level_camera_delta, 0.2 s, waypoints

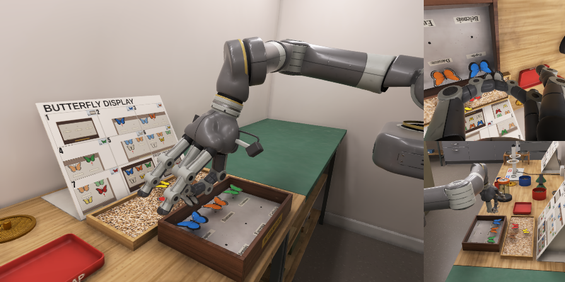R -29 240 469, -32 94 -12, -62 -30 -72, 0, tips 0 -10 158, 30 94 176, 0 7 160, -30 95 176. Base. Camera 1156, 1 26 97, 100 -5 0

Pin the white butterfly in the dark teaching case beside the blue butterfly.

R530501493491498476500t500507496i500500500m500491494r500500500 B500500500
